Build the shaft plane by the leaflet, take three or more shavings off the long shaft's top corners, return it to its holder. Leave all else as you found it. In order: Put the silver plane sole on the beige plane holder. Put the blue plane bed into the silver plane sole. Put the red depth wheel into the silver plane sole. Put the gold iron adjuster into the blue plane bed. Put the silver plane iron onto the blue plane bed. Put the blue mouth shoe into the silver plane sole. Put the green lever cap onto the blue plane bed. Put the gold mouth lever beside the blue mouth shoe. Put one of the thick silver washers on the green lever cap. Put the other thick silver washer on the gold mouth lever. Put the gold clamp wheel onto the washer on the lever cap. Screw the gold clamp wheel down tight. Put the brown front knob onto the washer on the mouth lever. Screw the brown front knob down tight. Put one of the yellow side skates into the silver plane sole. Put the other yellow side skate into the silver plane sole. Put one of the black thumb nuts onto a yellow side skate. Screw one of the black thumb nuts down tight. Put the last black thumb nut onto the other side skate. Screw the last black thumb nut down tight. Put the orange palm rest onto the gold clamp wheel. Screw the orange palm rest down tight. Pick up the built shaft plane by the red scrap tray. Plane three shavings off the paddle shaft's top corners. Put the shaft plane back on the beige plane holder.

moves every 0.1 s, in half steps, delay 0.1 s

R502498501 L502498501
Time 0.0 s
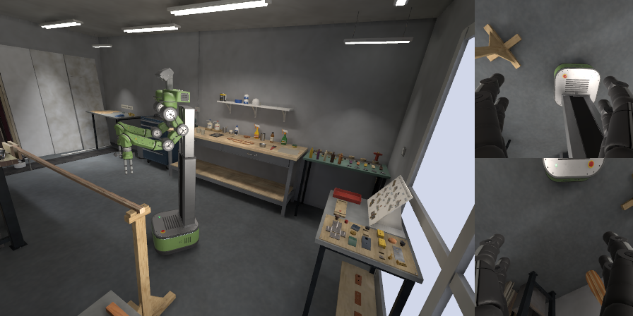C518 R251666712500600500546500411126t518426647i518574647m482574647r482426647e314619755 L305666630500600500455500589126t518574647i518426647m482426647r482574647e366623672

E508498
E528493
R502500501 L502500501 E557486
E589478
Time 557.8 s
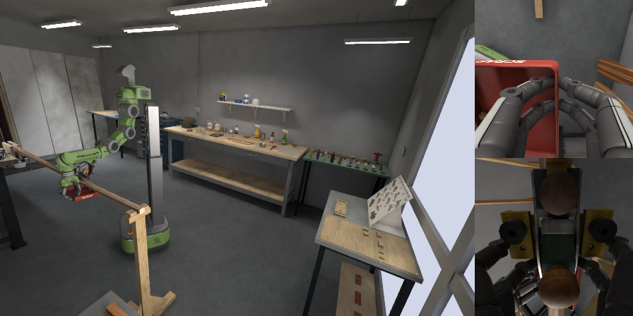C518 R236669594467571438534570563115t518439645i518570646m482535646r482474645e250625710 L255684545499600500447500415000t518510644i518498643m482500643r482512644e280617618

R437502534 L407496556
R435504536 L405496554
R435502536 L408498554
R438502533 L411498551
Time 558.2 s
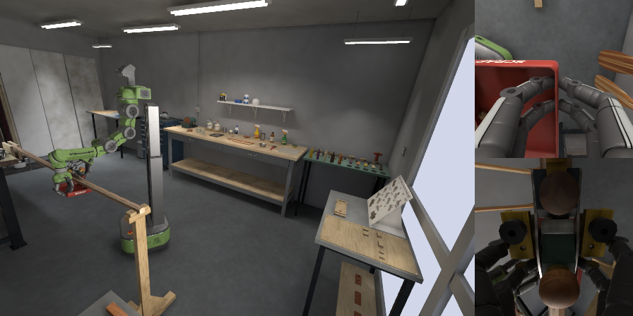C518 R225669600467571438534570563115t518439645i518570646m482535646r482474645e246628716 L235684556500600499447499415000t518510644i518498643m482500643r482512644e273619624

R439502532 L411498551
R438502533 L411496551
R437502534 L409498553
R435502536 L408496552
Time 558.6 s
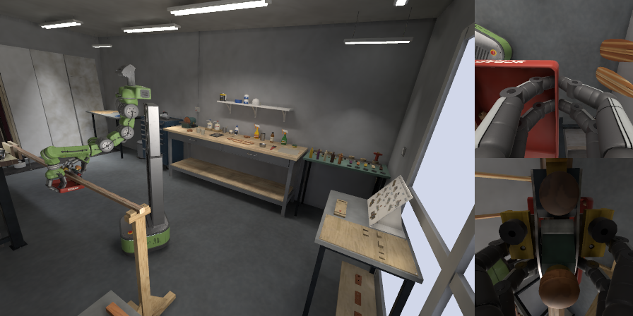C518 R214668606467571438534570563115t518439645i518570646m482535646r482474645e243629721 L216684567500600500447500415000t518510644i518498643m482500643r482512644e265618627

R435502536 L408496554
R435502536 L408498554
R435504536 L408498552
R437502534 L411496551
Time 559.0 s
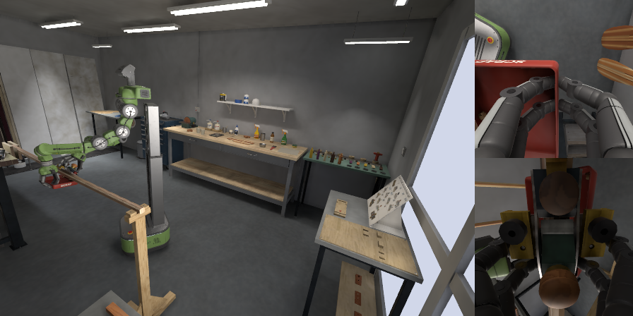C518 R202669612467571438534570563115t518439645i518570646m482535646r482474645e241630726 L196684578500600500447500415000t518510644i518498643m482500643r482512644e254615628

R441502533 L411496551
R445502528 L413498551
R450502525 L427496542t501476486
R460500523 L446496530
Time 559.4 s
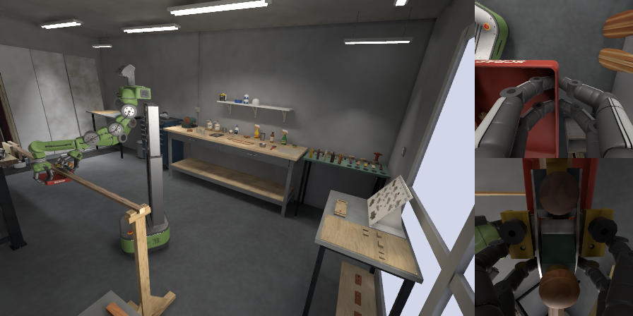C518 R192669618467571438534570563115t518439645i518570646m482535646r482474645e239631729 L176684589500600500447500415000t518510644i518498643m482500643r482512644e240608630

R478494521 L473498516
R495486520
R504484514
hold
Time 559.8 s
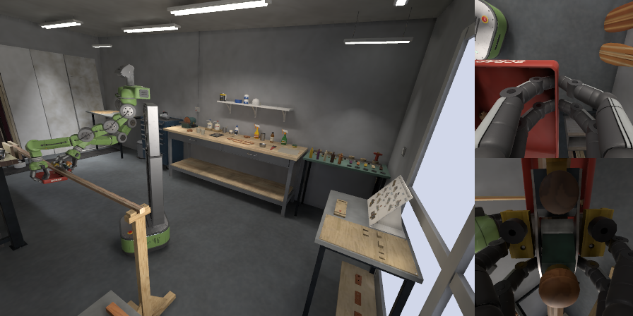C518 R186669622467572439534570563115t518439645i518570646m482535646r482474645e238631732 L168685593500600500447500415000t519510644i518498643m482500643r482512644e234603630

R509486508
R507486507
hold
hold
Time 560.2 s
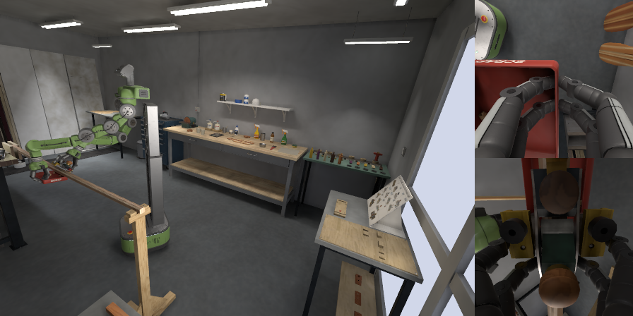C518 R187668623467572438534570563115t518439645i518570646m482534646r482474645e239631732 L168684593500600500447500415000t519510644i518498643m482500643r482512644e235604630

L504494504
L507492507
hold
hold
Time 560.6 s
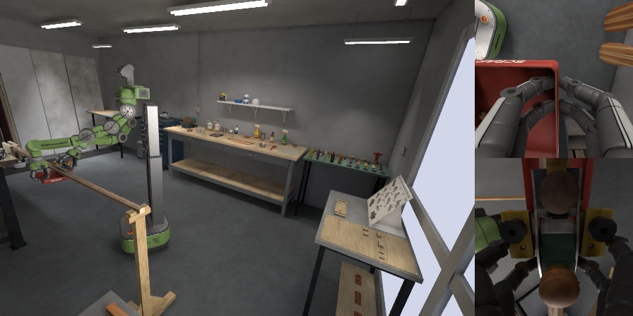C518 R187668623467572438534570563115t518439645i518570646m482534646r482474645e239631732 L169684593500600500447500415000t519510644i518498643m482500643r482512644e236604631

hold
hold
hold
hold
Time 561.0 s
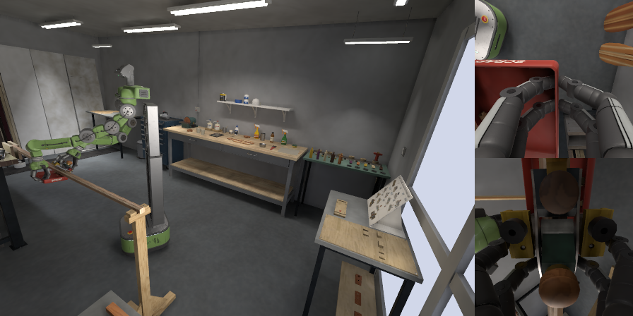C518 R187668623467572438534570563115t518439645i518570646m482534646r482474645e239631732 L169684593500600500447500415000t519510644i518498643m482500643r482512644e236605631

hold
hold
hold
hold
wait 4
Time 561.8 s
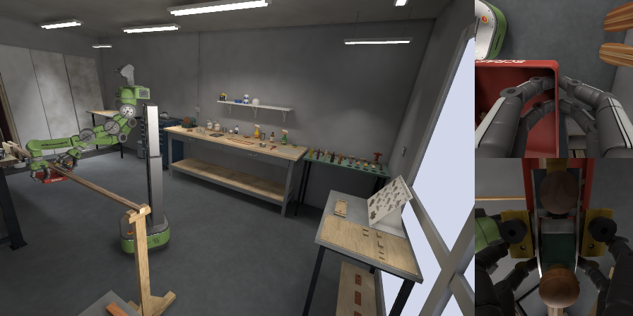C518 R187668623467572438534570563115t518439645i518570646m482534646r482474645e239631732 L169684593500600500447500415000t519510644i518498643m482500643r482512644e236605631

hold
hold
hold
hold
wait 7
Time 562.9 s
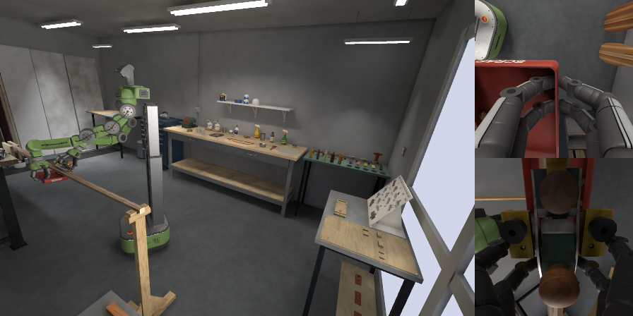C518 R187668623467572438534570563115t518439645i518570646m482534646r482474645e239631732 L169684593500600500447500415000t519510644i518498643m482500643r482512644e236605631

Ri501434496
Ri501434496
Ri501434496
Ri501434496
Ri501434496
Ri501434496
Ri501434496
Ri501434496
Ri501434496
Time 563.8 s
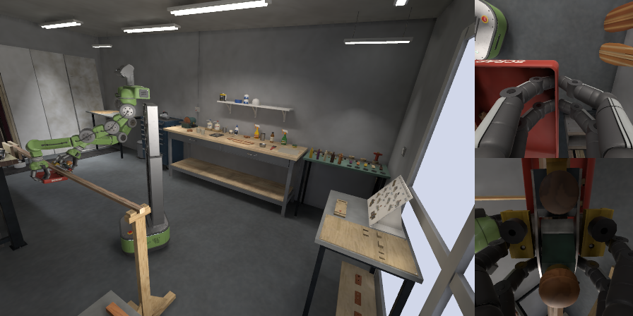C518 R187668623467572438534570563115t518439645i518570646m482534646r482474645e239631732 L169684593500600500447500415000t519510644i518498643m482500643r482512644e236605631

Ri501434496
R506486508i501434496r501544476 L510494501
R511474518i501434496m501448474r501544476 L529494486
R517462529500500500500i501434496m501448474r501544476 L552496469
R520456532506500497500i501434496r501544476 L574496454
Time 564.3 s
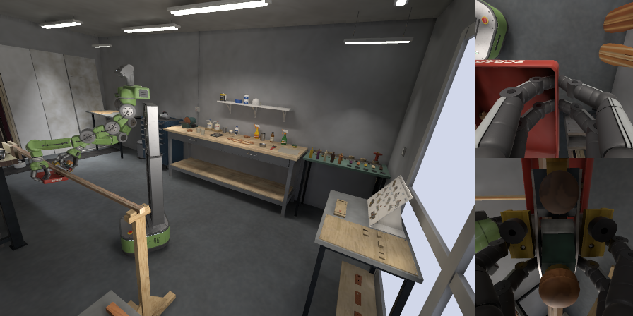C518 R187667624467572438534570563115t518439645i518570646m482535646r482474645e239631733 L171684591500600500447500415000t519510644i518498643m482500643r482512644e238606630

R521460527512500492500i501434496m501448474r501544476 L588494444
R517462520517500491500 L590494441
R515466516521500489500 L590496439
R513472512523500489500 L587498439
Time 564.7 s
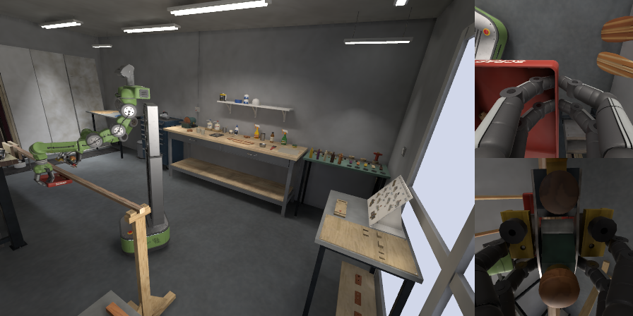C518 R191660629471577444537563568115t518439645i518570646m482534646r482474645e240629734 L188684579499600500447499415000t519510644i518498643m482500643r482512644e250613628

R512474508523500489500 L586498437
R512476508523500486500 L583496435
R513474509523500486500 L577494429
R512476511523500489500 L570494423
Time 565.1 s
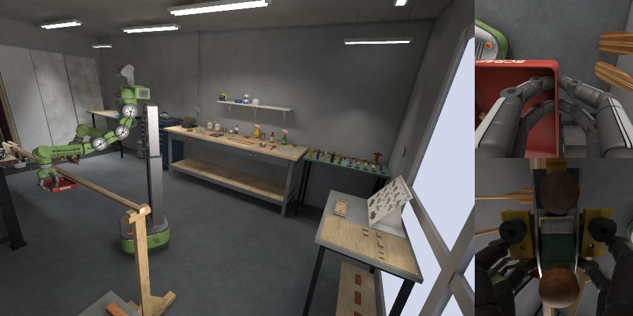C518 R193657631478588458542547578115t518439645i518570646m482534646r482474645e236623726 L207684564499600500447500415000t519510644i518498643m482500643r482512644e259615622

R510476509523500489500 L561488423
R512474508523500486500 L544458442
R512474508523500486500m500448474 L527426467
R510474509522500488500 L511402488
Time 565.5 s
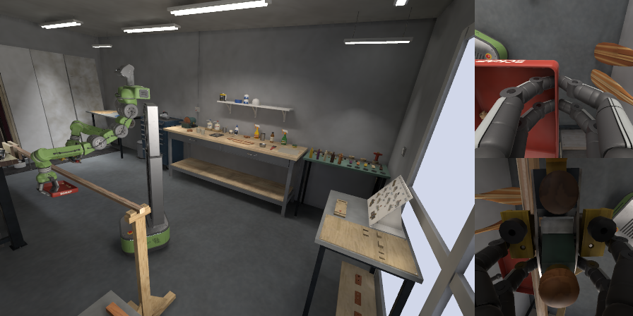C518 R195654632487596474545529584115t518439645i518570646m482534646r482473646e233617717 L220681548499600501447500415000t519510644i518498643m482500643r482512644e262610613

R511474515522502488500 L505392507
R507476525522506488500 L505390521
R501476538521510489500 L508400539t499476486m500537467
R491480551515514492500 L515430570
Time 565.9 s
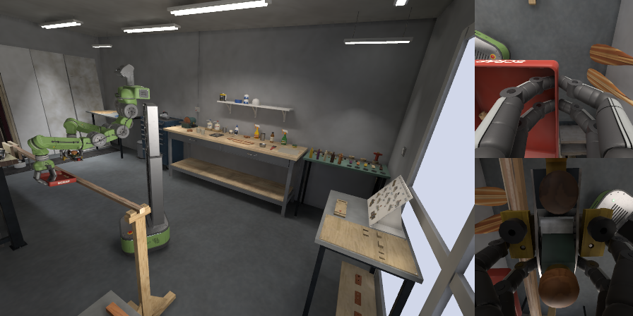C518 R197652635497600491549509587115t518439645i518570646m482534646r482473646e229609710 L221659547499600499447499415000t519510644i518498643m482500643r482512644e264604613

R485484562510516495500 L522458595501502499500
R484488572506518497500 L526476609
R480486576503522500500 L527480613504502498500
R477490576503522500500 L527484613504502498500
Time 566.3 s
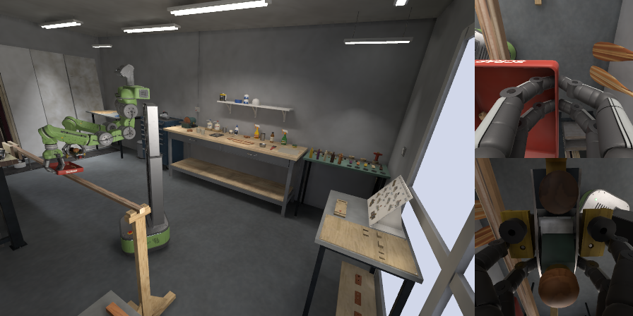C518 R194650647501600499559500581115t518439645i518570646m482534646r482473646e229607715 L225649564499600499446498416000t518510644i518498643m482500643r482512644e269606627

R477490573503522500500 L525486603
R477492573501522501500e500498518 L521490584e531494558
R478492572501522501500e501502517 L516494563e523492543
R478492572501522501500 L509496535
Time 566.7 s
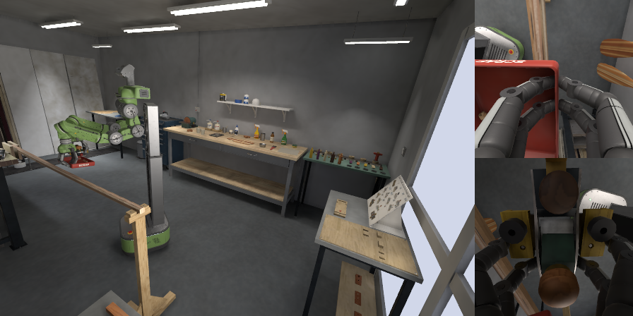C518 R189650663501600500572499569115t518439645i518570646m482534646r482473646e230609725 L231646585499600499446499416000t518510644i518498643m482500643r482512644e278607642

R477492573500522503500 L504498514503502500500
R478490569501520501500 L502498504
R482492562500518500500
R487492550500514500500
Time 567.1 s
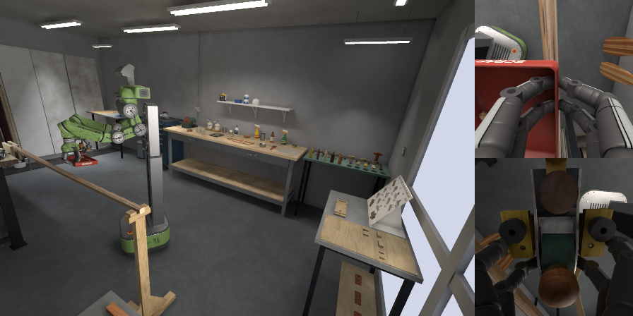C518 R183650678500600500582500557115t518439645i518570646m482534646r482473646e232611734 L231646589500600500445499417000t518510644i518498643m482500643r482512644e280607645

R492490539501510501500
R497488521501506501500
L503498503
hold
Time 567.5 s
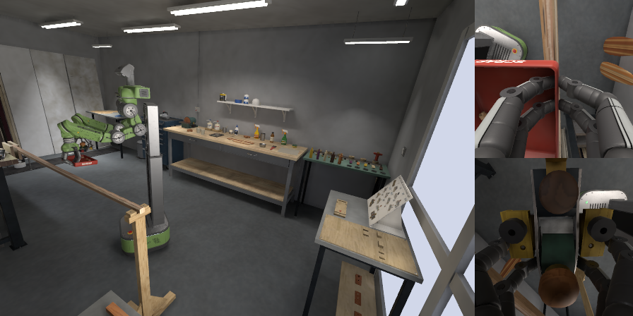C518 R181650687500600499587501549115t518439645i518570646m482534646r482473646e234612738 L231646589500600500445500417000t518510644i518498643m482500643r482512644e279607645

hold
hold
hold
L503498503
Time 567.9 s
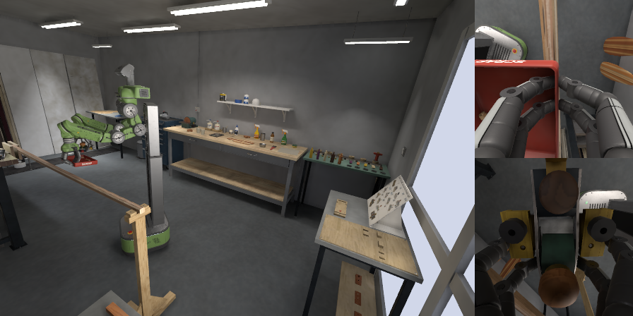C518 R181651686500600499587501549115t518439645i518570646m482534646r482473646e234612738 L231646589500600500445500417000t518510644i518498643m482500643r482512644e279607645

hold
hold
hold
hold
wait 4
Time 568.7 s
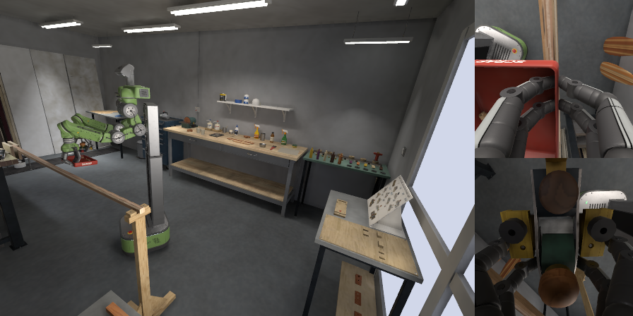C518 R181651686500600499587501549115t518439645i518570646m482534646r482473646e234612738 L231646589500600500445500417000t518510644i518498643m482500643r482512644e279607645

hold
hold
hold
hold
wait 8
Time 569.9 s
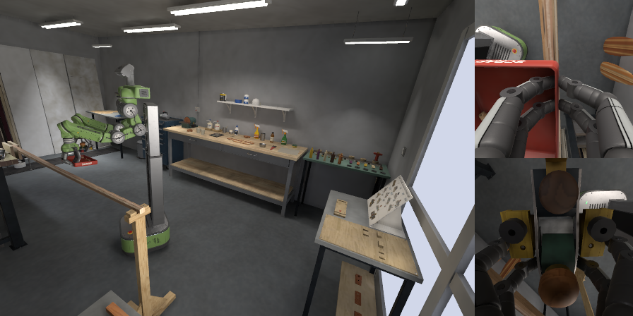C518 R181651686500600499587501549115t518439645i518570646m482534646r482473646e234612738 L231646589500600500445500417000t518510644i518498643m482500643r482512644e279607645

hold
hold
hold
hold
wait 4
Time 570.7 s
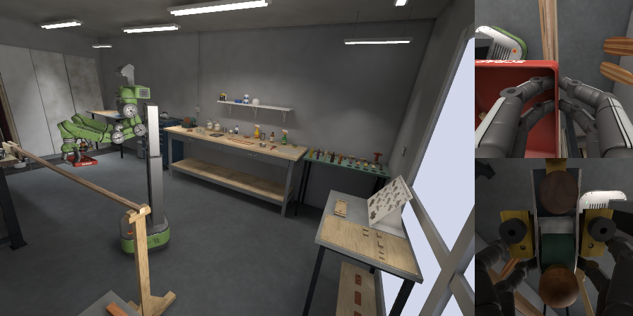C518 R181651686500600499587501549115t518439645i518570646m482534646r482473646e234612738 L231646589500600500445500417000t518510644i518498643m482500643r482512644e279607645

hold
hold
hold
hold
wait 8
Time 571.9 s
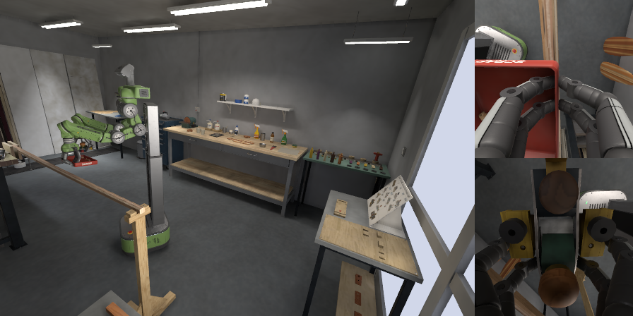C518 R181651686500600499587501549115t518439645i518570646m482534646r482473646e234612738 L231646589500600500445500417000t518510644i518498643m482500643r482512644e279607645

hold
hold
hold
hold
hold
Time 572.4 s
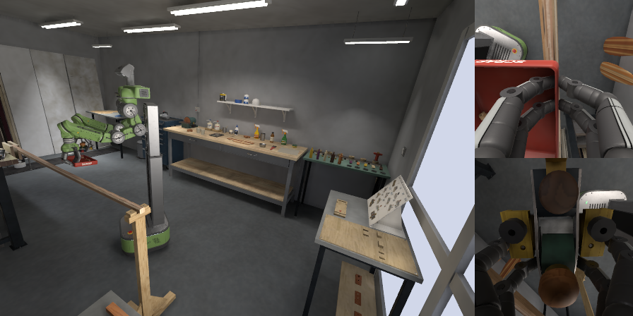C518 R181651686500600499587501549115t518439645i518570646m482534646r482473646e234612738 L231646589500600500445500417000t518510644i518498643m482500643r482512644e279607645

hold
hold
hold
hold
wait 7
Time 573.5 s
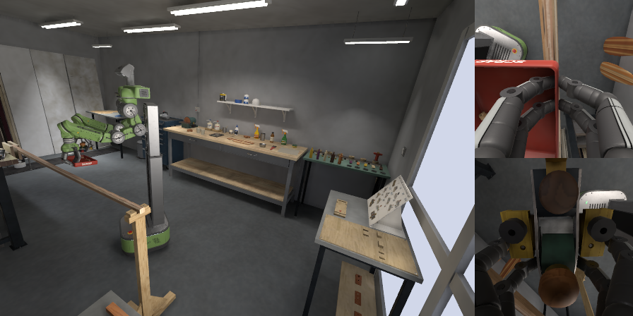C518 R181651686500600499587501549115t518439645i518570646m482534646r482473646e234612738 L231646589500600500445500417000t518510644i518498643m482500643r482512644e279607645

hold
hold
hold
hold
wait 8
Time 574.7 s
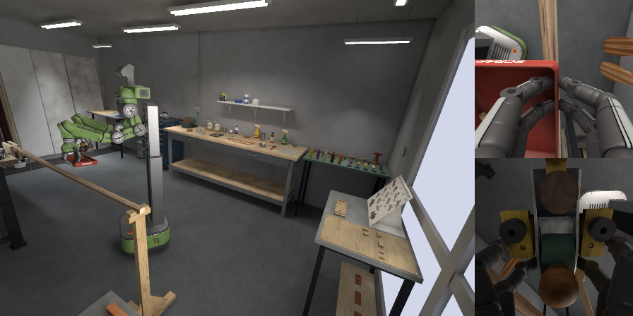C518 R181651686500600499587501549115t518439645i518570646m482534646r482473646e234612738 L231646589500600500445500417000t518510644i518498643m482500643r482512644e279607645

hold
hold
hold
hold
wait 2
